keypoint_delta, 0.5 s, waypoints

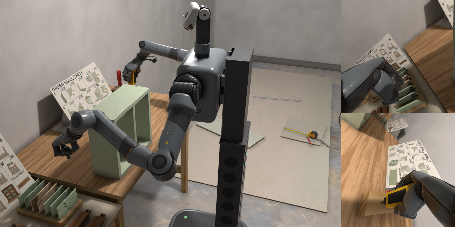R -254 938 2149, -17 97 18, -79 -3 -61, 37, tips 6 19 122, 25 68 124, 6 77 125, -14 62 120. L -435 890 1254, 0 100 -2, 96 0 -28, 0, tips 23 -44 81, 23 -47 124, 6 -44 75, -13 -40 67. Base. Camera 1092, -1 48 88, 100 1 0

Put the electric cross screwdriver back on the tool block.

R501501500503500503496500497t500497500i500501500m500501500r500507501 L500500499t500500500i500500500m500500500r500500500 B500500500
